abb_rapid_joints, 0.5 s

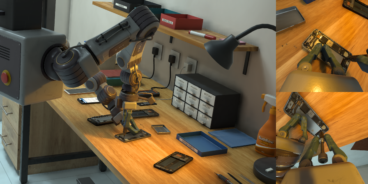R joints 130 21 29 117 37 -16 30, 349 -191 70, 0 0 -100, -58 -81 0, 12. L joints 84 -9 54 65 5 -2 99, 421 -180 15, 21 -74 -64, -96 -27 0, 0. Torso joints 402. Base. Camera -850 -1219 688, 74 61 -30, 66 -75 11
T_ROB_R: MoveAbsJ [129.9,20.5,29.4,117.5,36.8,-16.1,29.5], vmax, fine, tool0;
T_ROB_R: g_MoveTo 12.5;
T_ROB_L: MoveAbsJ [84.1,-9.0,54.3,65.2,5.4,-2.2,99.1], vmax, fine, tool0;
T_ROB_L: g_MoveTo 0.0;
Set_torso [401.7];
Set_base [0.0,0.0,0.0];

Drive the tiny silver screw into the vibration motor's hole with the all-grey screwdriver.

T_ROB_R: MoveAbsJ [125.6,25.9,37.4,117.0,46.0,-14.2,102.6], vmax, fine, tool0;
T_ROB_R: g_MoveTo 0.0;
T_ROB_L: MoveAbsJ [83.8,-9.1,54.1,65.0,5.6,-2.3,99.0], vmax, fine, tool0;
Set_base [-0.1,-0.3,0.0];
